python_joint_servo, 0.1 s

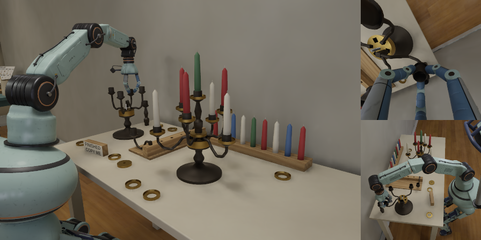R joints -14 44 48 -4 82 -1, 600 144 933, -6 -4 -100, 96 26 -7, 23, tips 0 -21 147, 16 9 146, -16 9 146. Torso joints 189. Base. Camera -556 -895 1172, 82 51 -26, 52 -85 -3
arm.servo_j([-0.245, 0.768, 0.839, -0.069, 1.426, -0.012])
arm.gripper.move(0.023)
arm.move_thumb(0.000, -0.021, 0.147)
arm.move_index(0.016, 0.009, 0.146)
arm.move_middle(-0.016, 0.009, 0.146)
torso.move(0.189)
base.move(0.000, 0.000, 0.000)

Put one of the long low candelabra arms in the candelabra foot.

arm.servo_j([-0.248, 0.768, 0.850, -0.070, 1.417, -0.008])
arm.gripper.move(0.008)
arm.move_thumb(0.000, -0.006, 0.140)
arm.move_index(0.001, -0.001, 0.137)
arm.move_middle(0.000, 0.001, 0.138)
